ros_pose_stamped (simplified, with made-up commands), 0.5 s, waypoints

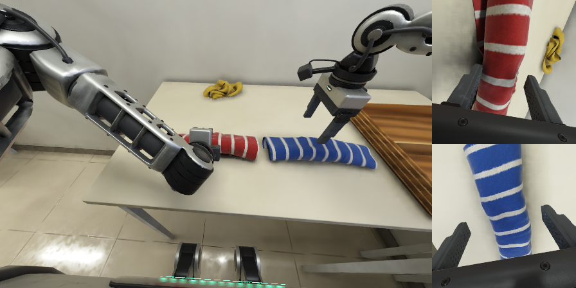R 430 -254 121, 1 0 -100, 100 -2 1, 94. L 404 47 58, 80 -3 -60, 60 -2 80, 56. Base. Head 3 49. Camera 118 4 385, 66 3 -75, 5 -100 0
right_pose: {position: {x: 0.4301, y: -0.2541, z: 0.1211}, orientation: {x: 0.715, y: 0.699, z: 0.001, w: 0.003}}
right_gripper: {position: 0.0944}
left_pose: {position: {x: 0.4040, y: 0.0466, z: 0.0578}, orientation: {x: 0.644, y: 0.622, z: 0.310, w: 0.321}}
left_gripper: {position: 0.0565}
base: {forward: 0.0000, left: 0.0000, turn_left: 0.000}
head: {pan: 0.049, tilt: 0.850}

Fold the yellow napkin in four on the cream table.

left_pose: {position: {x: 0.3946, y: 0.0531, z: 0.0880}, orientation: {x: 0.699, y: 0.641, z: 0.226, w: 0.222}}
left_gripper: {position: 0.0665}
base: {forward: 0.0001, left: 0.0000, turn_left: 0.000}
head: {pan: 0.050, tilt: 0.850}
